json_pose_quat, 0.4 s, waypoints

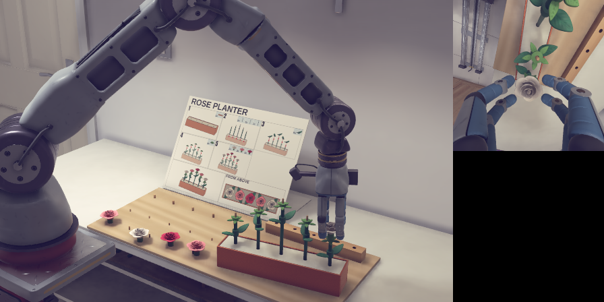R 669 -447 163, 3 -5 -100, 92 38 1, 44, tips 19 -30 146, 18 30 147, -18 30 146, -18 -30 147. Base. Camera -416 -927 802, 76 53 -37, 57 -82 0
{"arm": {"position": [0.669, -0.447, 0.163], "rotation": [0.027, 0.557, 0.830, -0.013], "gripper": 0.044, "thumb": [0.019, -0.030, 0.146], "index": [0.018, 0.030, 0.147], "middle": [-0.018, 0.030, 0.146], "ring": [-0.018, -0.030, 0.147]}, "base": [0.000, 0.000, 0.000]}

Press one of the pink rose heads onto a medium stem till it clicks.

{"arm": {"position": [0.667, -0.437, 0.205], "rotation": [0.027, 0.553, 0.833, -0.013], "gripper": 0.045, "thumb": [0.019, -0.030, 0.147], "index": [0.018, 0.031, 0.147], "middle": [-0.018, 0.031, 0.146]}}
